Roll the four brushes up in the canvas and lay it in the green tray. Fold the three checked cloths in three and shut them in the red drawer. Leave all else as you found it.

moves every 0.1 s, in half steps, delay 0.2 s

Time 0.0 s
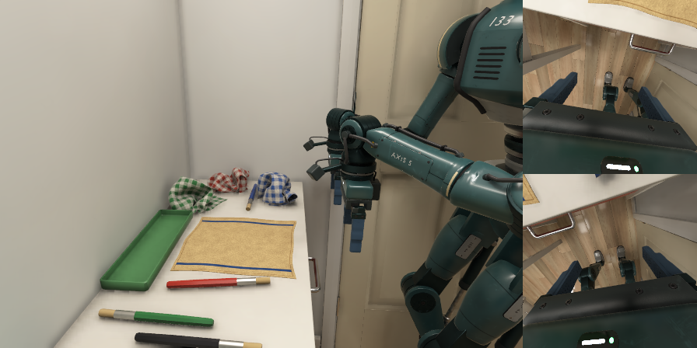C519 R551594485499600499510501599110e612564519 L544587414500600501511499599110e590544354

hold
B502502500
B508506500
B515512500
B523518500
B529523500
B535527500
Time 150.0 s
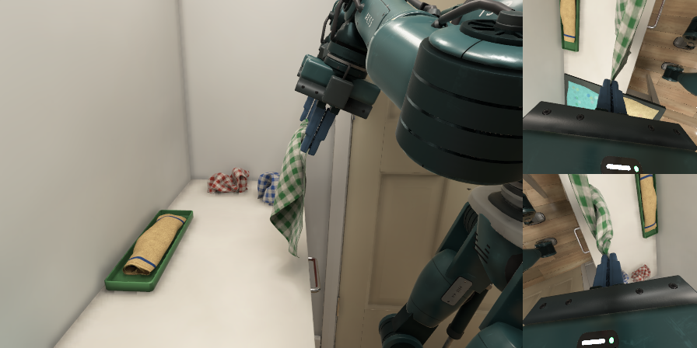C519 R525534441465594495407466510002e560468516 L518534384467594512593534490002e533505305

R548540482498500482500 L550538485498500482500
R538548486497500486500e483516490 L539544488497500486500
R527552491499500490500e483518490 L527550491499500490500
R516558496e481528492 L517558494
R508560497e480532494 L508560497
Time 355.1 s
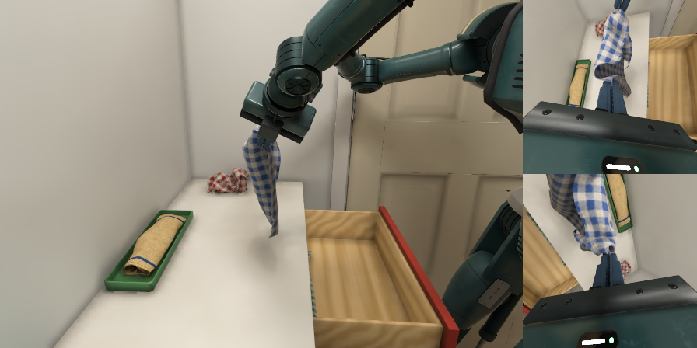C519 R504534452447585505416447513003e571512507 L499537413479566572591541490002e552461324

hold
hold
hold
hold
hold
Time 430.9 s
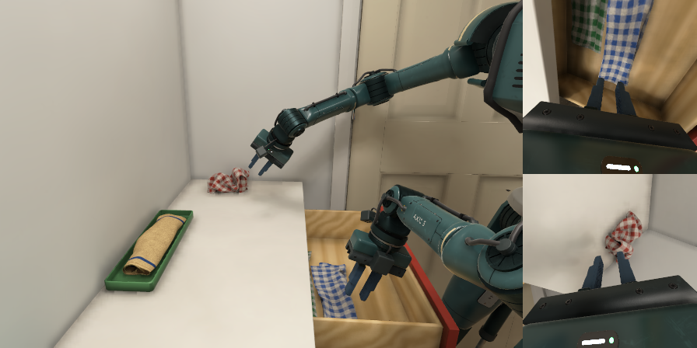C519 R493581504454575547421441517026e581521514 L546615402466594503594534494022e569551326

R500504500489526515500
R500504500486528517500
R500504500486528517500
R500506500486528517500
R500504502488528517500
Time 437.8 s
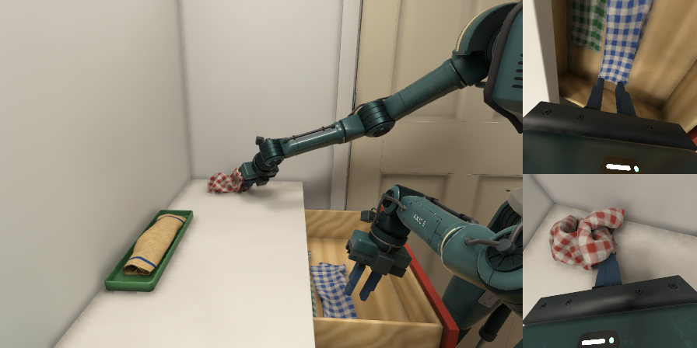C519 R486599522465568565588500548000e576540492 L546615402466594503594534494022e569551326

R510498503
R508498503
hold
R500498502
R495498506
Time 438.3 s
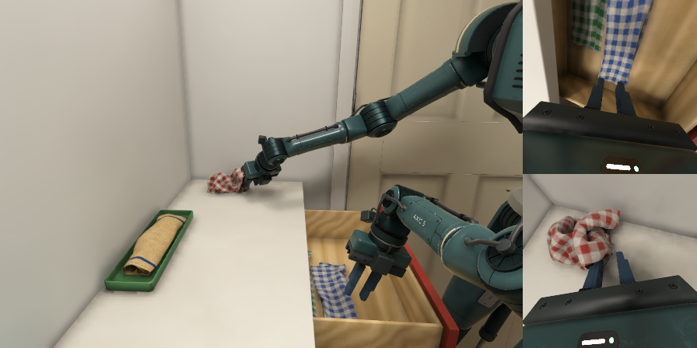C519 R488598522465568565588500548029e578540494 L546615402466594503594534494022e569551326

R491498509
R491498511
R491498511
R491498511
R493498511
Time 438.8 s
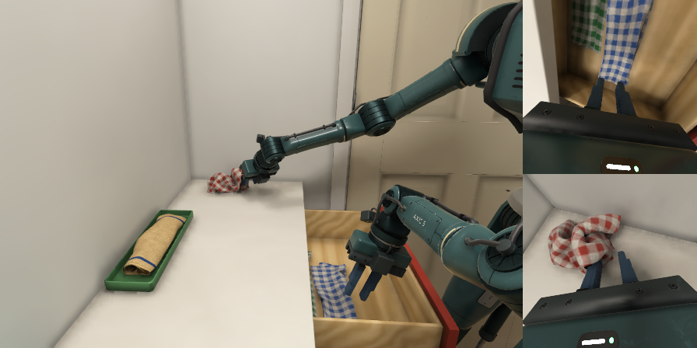C519 R486598525465568565588500548030e577539494 L546615402466594503594534494022e569551326

R493498509
R493498505
hold
R500500502
hold
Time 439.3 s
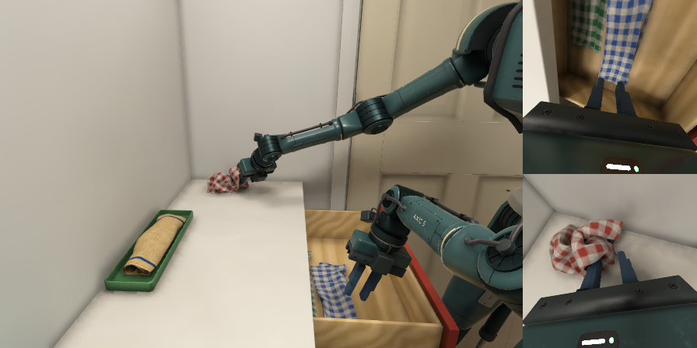C519 R484598527465568565588500548030e575538492 L546615402466594503594534494022e569551326

hold
R500500500500500500492
hold
hold
R500500500500500500492
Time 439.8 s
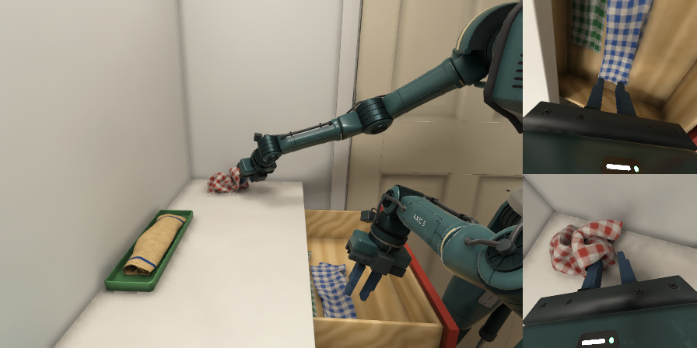C519 R484598527465568565588500548023e575538492 L546615402466594503594534494022e569551326

hold
R500500500500500500494
hold
R500500500500500500497
hold
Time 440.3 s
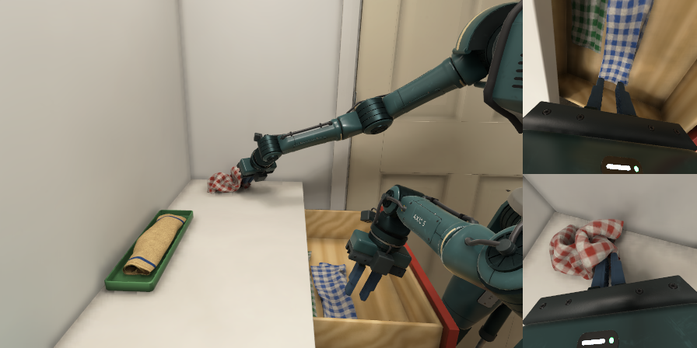C519 R484598527465568564588500548006e575538492 L546615402466594503594534494022e569551326

hold
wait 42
R504500496
R509498491
R512498483
R512496477
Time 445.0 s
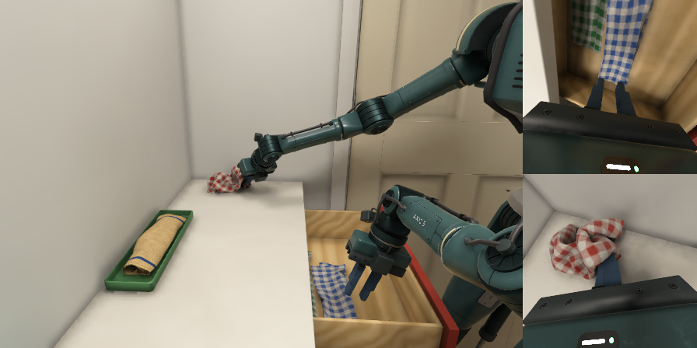C519 R485598526465568564588500548000e575538493 L546615402466594503594534494022e569551326

R513494471
R511496469
R505494466
R499494464
R496494461e493498491
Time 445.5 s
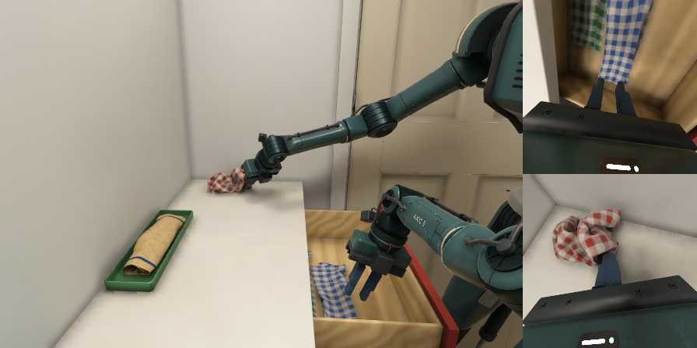C519 R488596519465568565588500548000e579541495 L546615402466594503594534494022e569551326

R495494463e491496491
R495492467e493498487
R495494471
R496496478
R497496486
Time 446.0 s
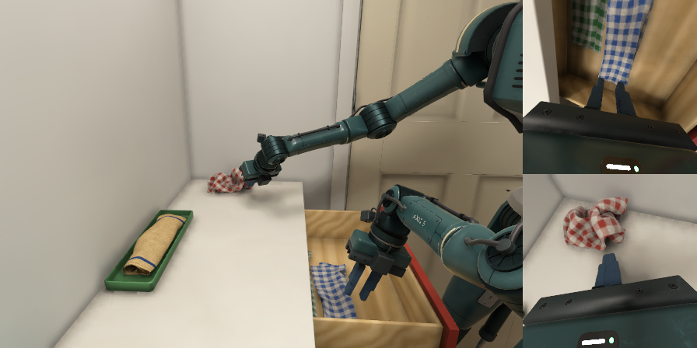C519 R487594509465568564588500548000e577541492 L546615402466594503594534494022e569551326

R499498492
hold
hold
hold
R500500500500500500540
R500500500500500500540
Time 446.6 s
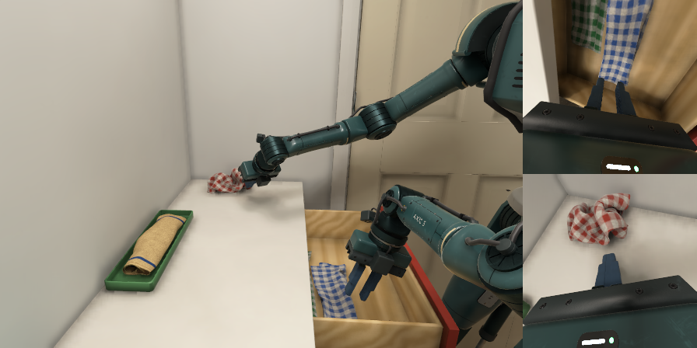C519 R487594507465568564588500548000e576541490 L546615402466594503594534494022e569551326

R500500500500500500540
R500500500500500500532
hold
hold
hold
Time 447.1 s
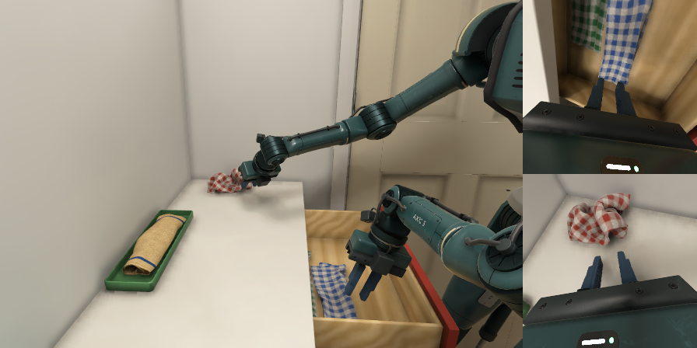C519 R487594507465568564588500548033e576541490 L546615402466594503594534494022e569551326

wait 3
R500500502502498502492
R501500506506496505500
R503502508510494505492
R501502508511494507492
R499500510513492509494
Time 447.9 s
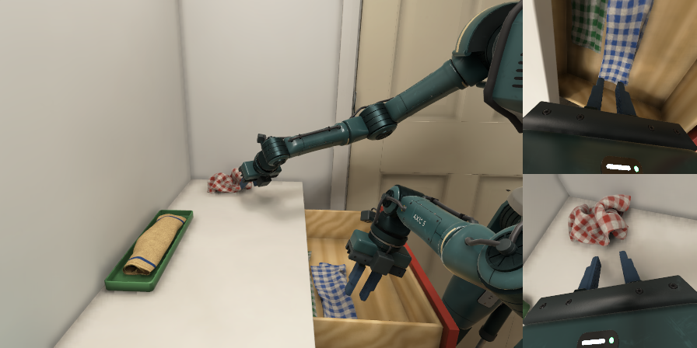C519 R487594507463566565587500549034e577541491 L546615402466594503594534494022e569551326

R499500512513490507500
R497502514510494505500
R492502519504498502500
R488502521
R488502523
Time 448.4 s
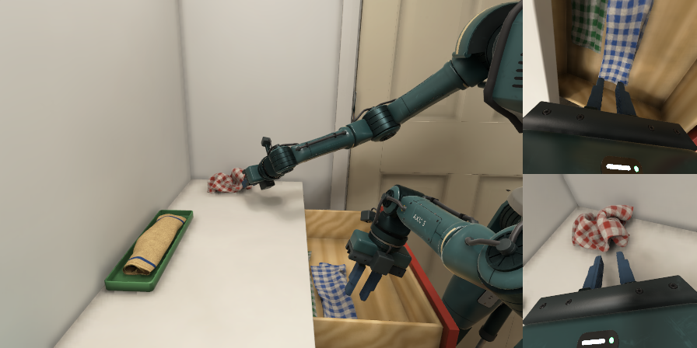C519 R487594510454556569584500555025e580543493 L546615402466594503594534494022e569551326

R486502521
R486502521
R486502521
R486502519
R488500519
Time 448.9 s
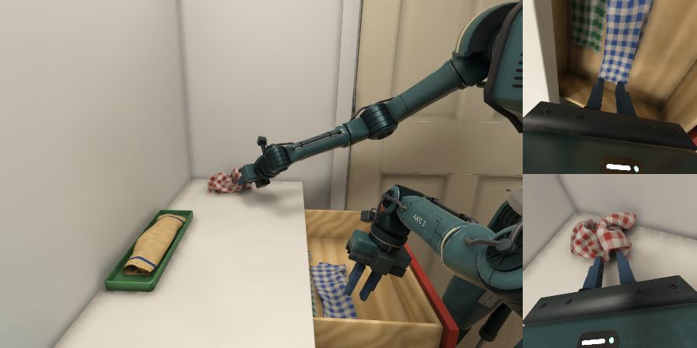C519 R483595516454556569583500555025e578541492 L546615402466594503594534494022e569551326

R490500517
R491502513
R493500509
hold
R500500502
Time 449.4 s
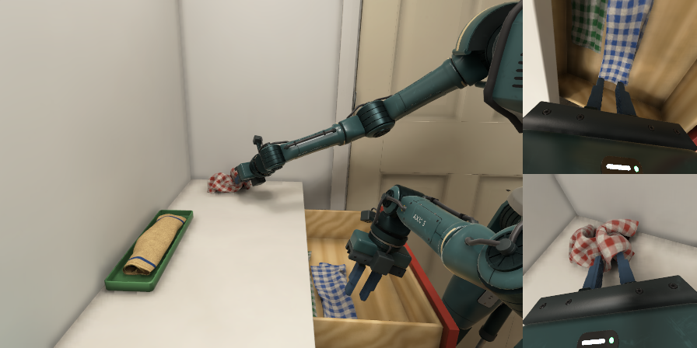C519 R480595521454556569583501555025e575539490 L546615402466594503594534494022e569551326

hold
hold
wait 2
R500500500500500500492
hold
hold
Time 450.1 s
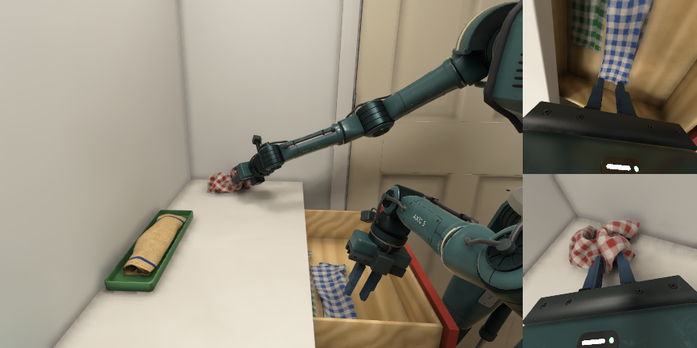C519 R479595522454556569583501555025e575539490 L546615402466594503594534494022e569551326

R500500500500500500493
hold
R500500500500500500496
hold
R500500500500500500497
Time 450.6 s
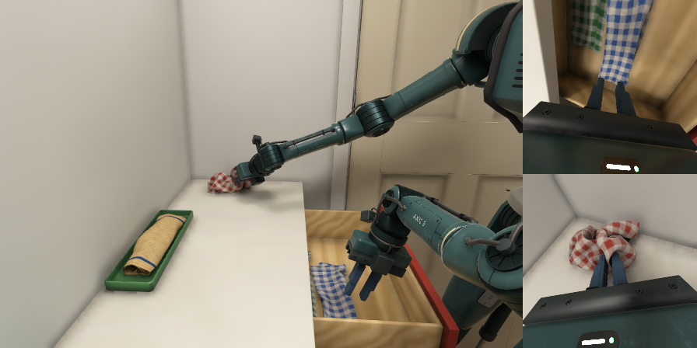C519 R479595522454556569583501555010e575539490 L546615402466594503594534494022e569551326

hold
hold
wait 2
R502490496500500498500
R507476493498498496500
R509462489497498494500
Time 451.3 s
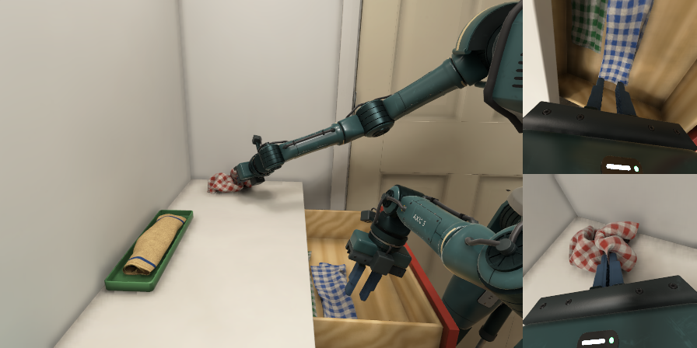C519 R479595522454556569583501555002e575539490 L546615402466594503594534494022e569551326

R512452483497496492500
R512444477495494489500e509484535
R512440475495494487500
R511440471497490486500
R511442469499486486500
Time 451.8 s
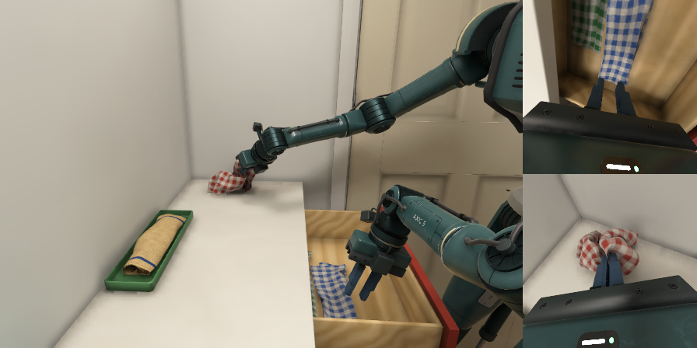C519 R482584518455561566581496558002e578537498 L546615402466594503594534494022e569551326

R511442467502484484500
R511444465502480484500
R512446463502478484500
R514448463502478482500
R512446463504478482500e491472513
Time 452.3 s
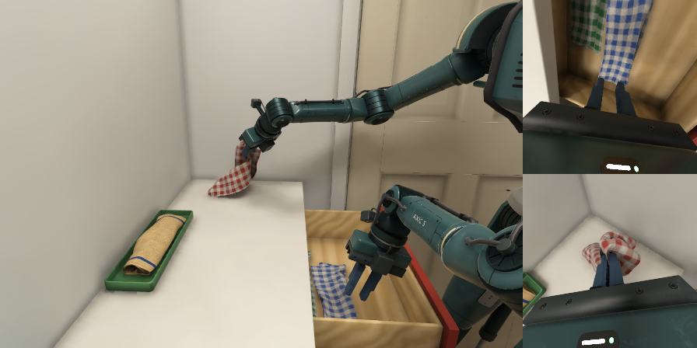C519 R485568509455567559571486569002e579533504 L546615402466594503594534494022e569551326

R512448461504480484500
R512452461504478484500
R510458463504478484500
R509464465504476484500
R507468465505474486500
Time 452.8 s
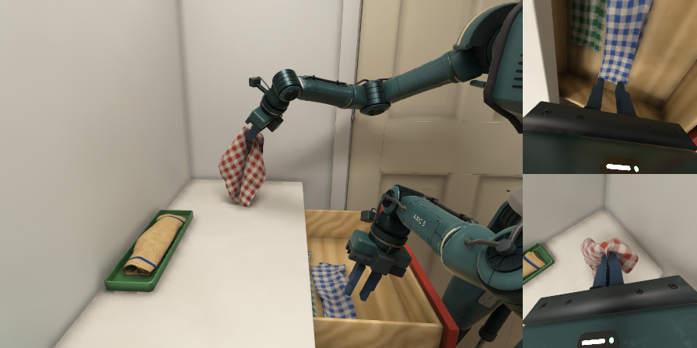C519 R489553498455573552551474582002e577526507 L546615402466594503594534494022e569551326

R507472467505474488500
R505474464505474488500
R505478464507472487500
R505480464507472487500
R507478465505472486500
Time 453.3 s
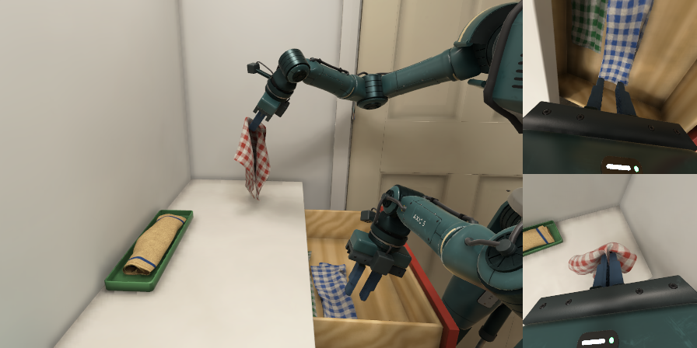C519 R491545488452576544526464590002e575522507 L546615402466594503594534494022e569551326

R507478465505474488500
R505478464505474488500
R505480464505472486500
R505478466507472487500
R507480467507474489500
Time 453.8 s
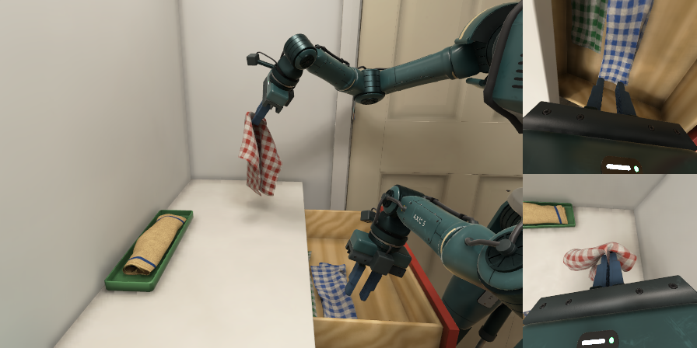C519 R493539478451579536497457590002e573519506 L546615402466594503594534494022e569551326

R507482467505474488500e489482493
R505484466505474488500e489480493
R505486468507472489500
R505490468507472491500
R503492470507472493500
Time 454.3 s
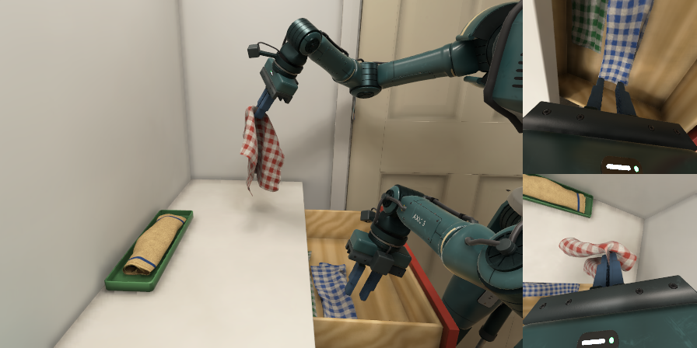C519 R495533469452583529469454583002e569514504 L546615402466594503594534494022e569551326

R501494472507472495500
R501496472509470495500
R503498472509470495500
R503498472507472495500
R503496470507472493500
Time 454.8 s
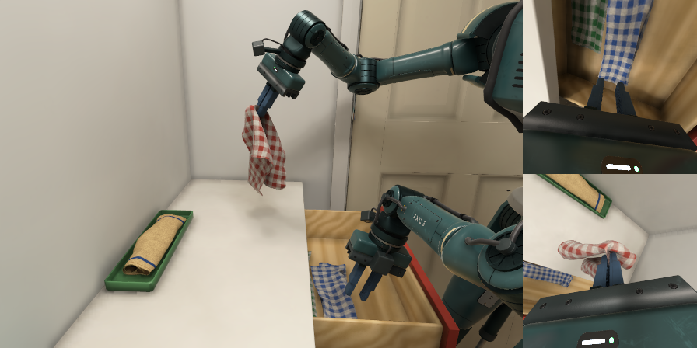C519 R496531461451584521445451567002e568512502 L546615402466594503594534494022e569551326

R501496472509472493500
R501498472509472495500
R503498472507472495500
R503496472507470493500
R503496472507470493500
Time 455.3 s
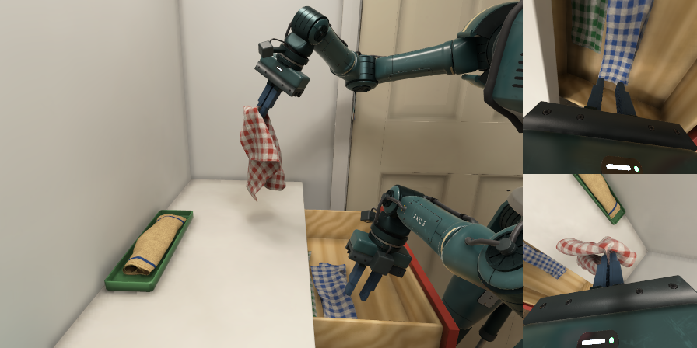C519 R497531453451586515426450546002e566510500 L546615402466594503594534494022e569551326

R503498472507472495500
R502498474509474495500
R502498476507476495500
R502498480504480496500
R501498488504486496500
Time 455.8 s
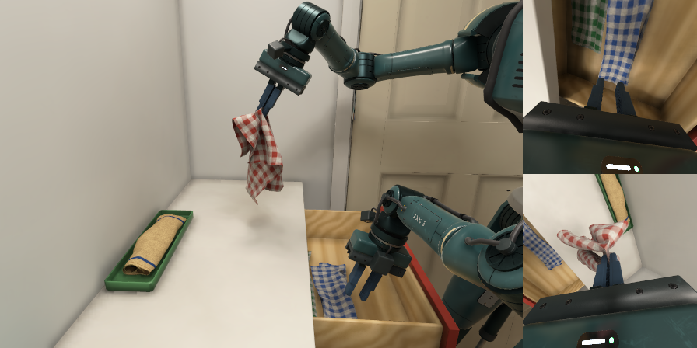C519 R497530445453588508414453521002e564508498 L546615402466594503594534494022e569551326

R501500494502494498500
R500500498
hold
hold
hold
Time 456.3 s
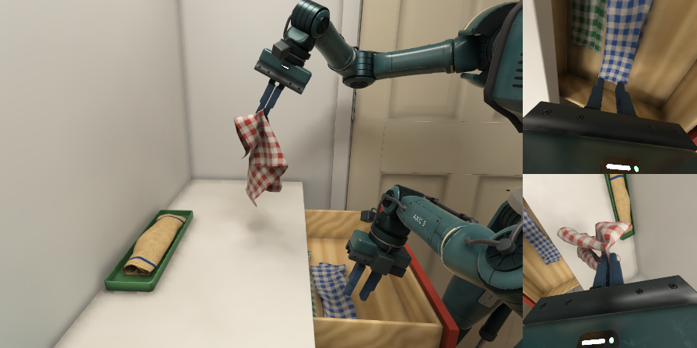C519 R498530442455589505412454510002e563507496 L546615402466594503594534494022e569551326

hold
hold
hold
hold
hold
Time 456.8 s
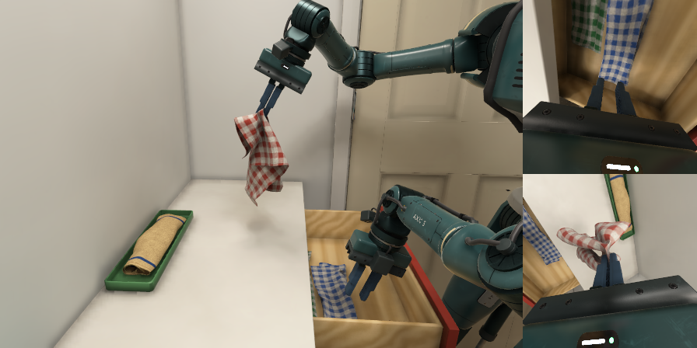C519 R498530442454589505412454510002e563507496 L546615402466594503594534494022e569551326

hold
hold
hold
hold
hold
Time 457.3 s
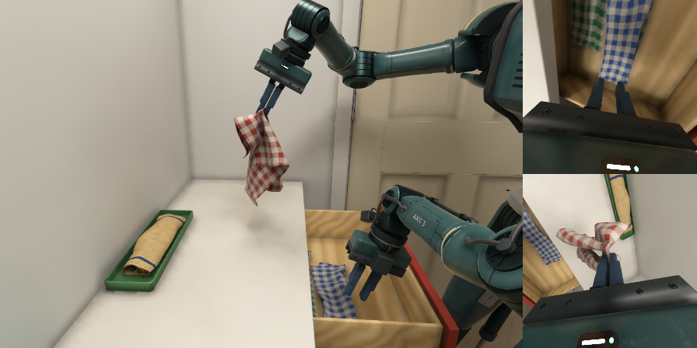C519 R498530442454589505412454510002e563507496 L546615402466594503594534494022e569551326

hold
L498488498502500500518
L494474495504498500500
L489456491504498500500
L485442487504498502500
L483432484506498503500
L481428484508498503500
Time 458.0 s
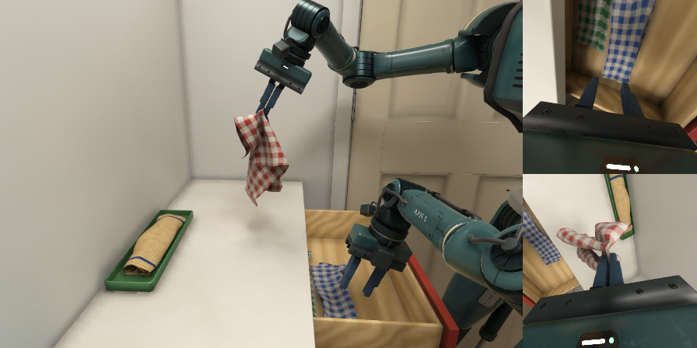C519 R498530442454589505412454510002e563507496 L545609401466594504594534495040e568549324

L477430484508500503500
L471430483508500503500
L469432483512498501500
L467432483516500502500
L464434482518500502500
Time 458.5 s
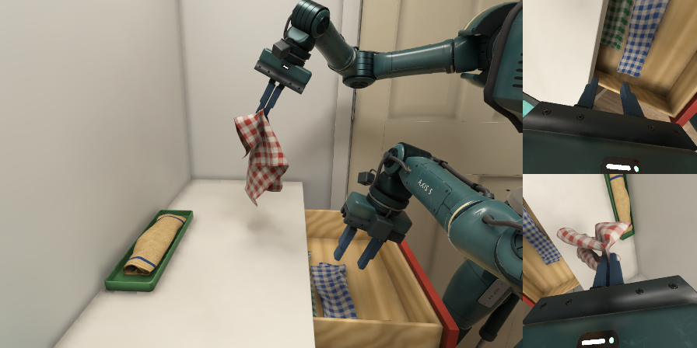C519 R498530442454589505412454510002e563507496 L539590397464593511593537498040e565542315

L461436484518500504500
L459438486518500504500
L459438488518500502500
L457440490518500502500
L454442494520500502500
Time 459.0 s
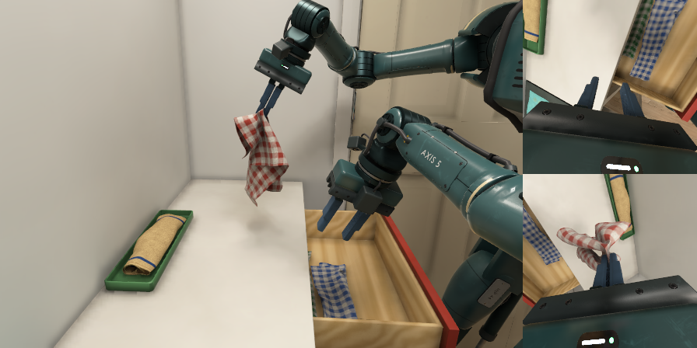C519 R498530442454589505412454510002e563507496 L529572392461589525592539505040e565533305

L454446502524500498500
L455450510527502493500
L452454516529502491500
L452456520531500493500
L453458526531502493500
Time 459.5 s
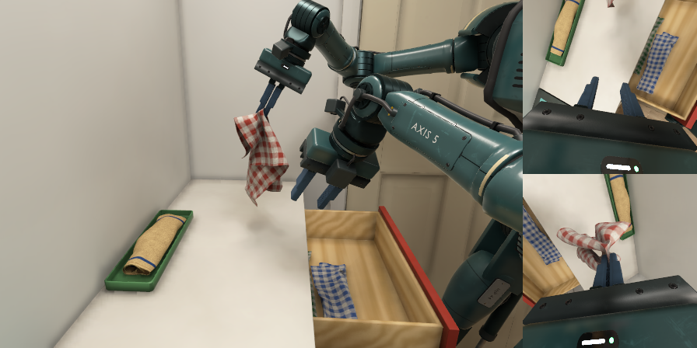C519 R498530442454589505412454510002e563507496 L517556392463582544593535512040e566527299

L453462530529502491500
L452466538529502489500
L454474544527504489500
L457480550523504486500
L458484556524504484500
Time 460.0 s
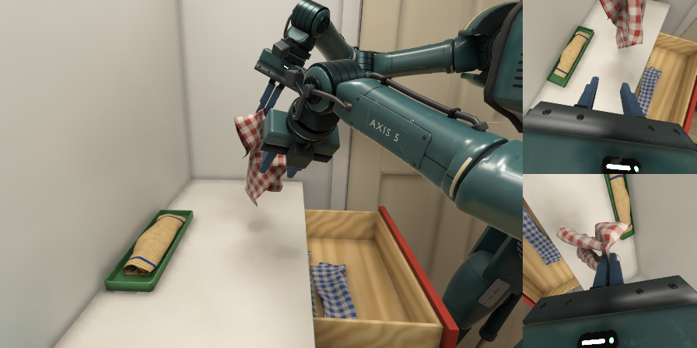C519 R498530442454589505412454510002e563507496 L503545399471569566596522519040e562527304

L462488559522506484500
L467492555519506486500
L474494542515504489500
L481496528511502495500
L491498515506500499500
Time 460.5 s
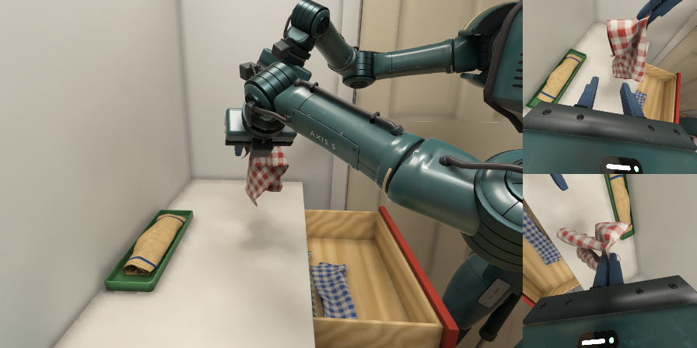C519 R498530442454589505412454510002e563507496 L492540414485556581599503516040e554530320

hold
hold
hold
R502500502500496500500
R502502504500492500500
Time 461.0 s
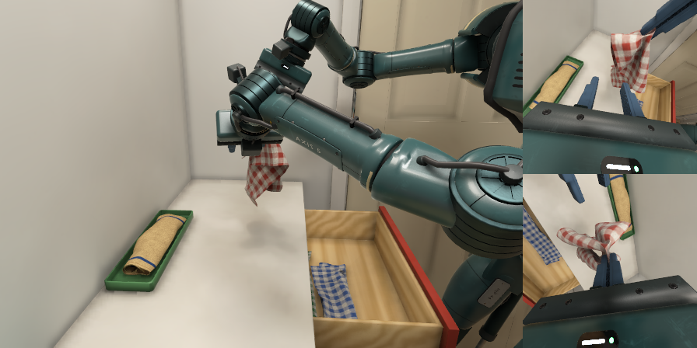C519 R498530442454589505412454510002e563507496 L490540418487552584599500515040e553530325

R500502504500488500500
R498500504500482500500
R498498504500478500500
R500500504500478500500
R500500504500478500500
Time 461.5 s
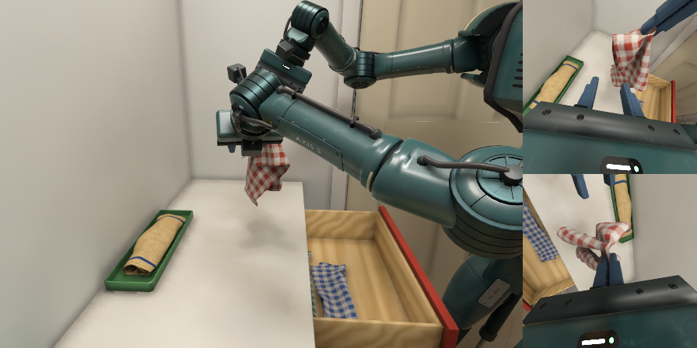C519 R498530443454589500411454500002e564507498 L490540418487552584599500515040e553530324

R498500504500478500500
R497500506500478500500
R499500506500478500500
R499500506500478500500
R500500504500478500500
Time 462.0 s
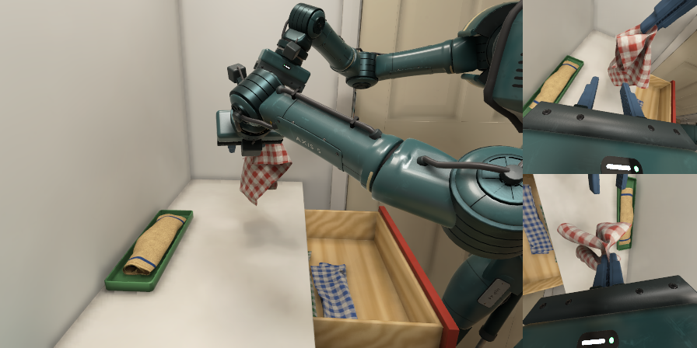C519 R497530444455589490413454481002e567508502 L490540418487552584599500515040e553530324

R500500504500478500500
R499500506500476500500
R499500506500476500500
R500500504500478500500
R500500504500480500500
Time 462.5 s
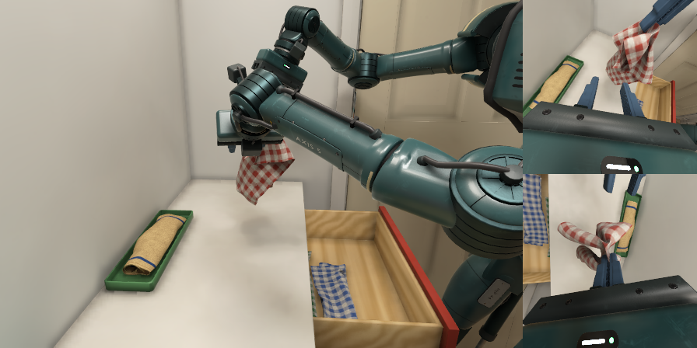C519 R497530446458589480419454463002e569508505 L490540418487552584599500515040e553530324

R500500504500482500500
R500500504500486500500
R500498502500490500500
R500498500500494500500e502492504
hold
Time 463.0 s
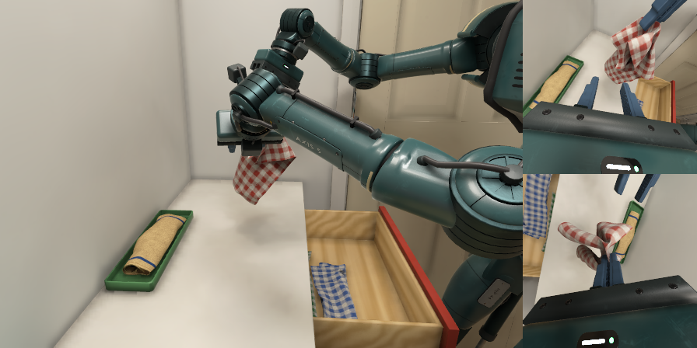C519 R497530447462589474427454450002e570509507 L490540418487552584599500515040e553530324

hold
hold
hold
hold
hold
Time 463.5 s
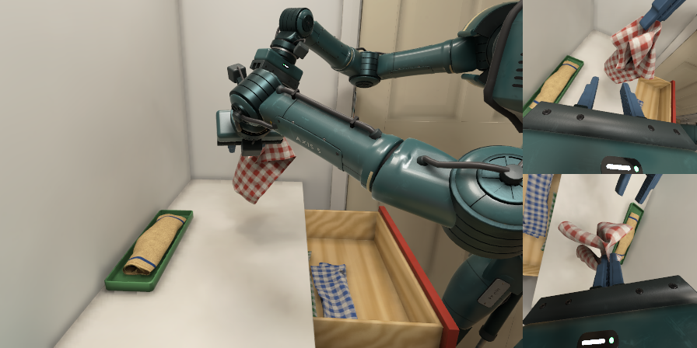C519 R497530447462589473428454449002e570508507 L490540418487552584599500515040e553530324

hold
hold
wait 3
L498504500502500504492
L498506502505502509500
L497510506509506515500e508514497
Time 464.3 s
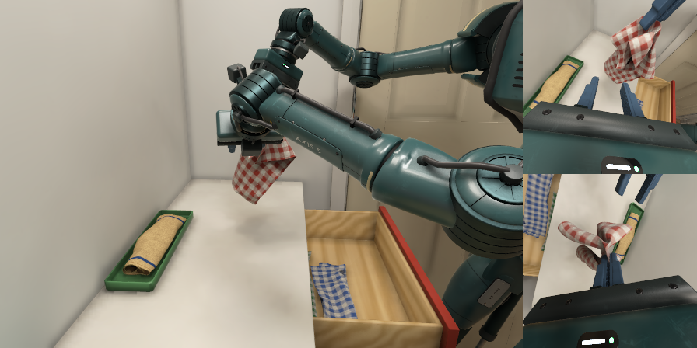C519 R497530447462589473428454449002e570508507 L490540418487552584599500515040e553530324

R500500500 L499512510510508519492
L499514510512508523500
L499512512514508525500
L499514512512510525500
L499514514512510525500
